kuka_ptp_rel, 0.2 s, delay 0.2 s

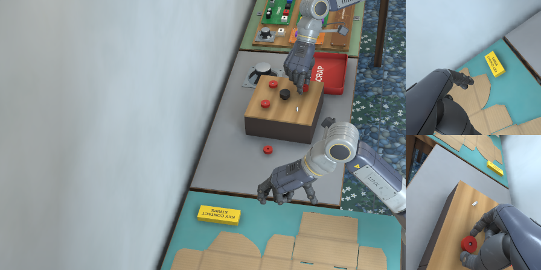R joints 54 83 -89 91 105 -61 -38, 492 -155 97, 0 -1 -100, 34 94 -1, 17, tips 17 25 124, 16 69 125, 7 45 63, -10 43 56, -22 42 51. L joints 61 56 -44 102 47 -98 8, 501 357 164, 0 0 -100, -100 0 0, 96, tips 15 12 123, 23 -106 124, 6 -106 125, -10 -40 66, -21 -39 60. Torso joints 511. Base. Camera 425 1342 1288, 19 -71 -67, -98 -17 -10

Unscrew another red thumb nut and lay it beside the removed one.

R: PTP_REL {A1 0.44, A2 1.20, A3 -1.62, A4 6.11, A5 -16.06, A6 1.33, A7 27.91}
R: GRIP(19.0)
R: SET_thumb({thumb_x -1.6, thumb_y -3.5, thumb_z 0.0})
R: SET_index({index_x 0.1, index_y 1.2, index_z 0.0})
R: SET_middle({middle_x 0.0, middle_y -2.0, middle_z 7.1})
R: SET_ring({ring_x 0.1, ring_y -1.3, ring_z 3.3})
R: SET_little({little_x -0.4, little_y -1.0, little_z 2.8})
L: PTP_REL {A1 0.11, A2 -0.28, A3 -0.14, A4 0.14, A5 -0.16, A6 0.15, A7 -0.07}
SET_torso({t1 1.8})
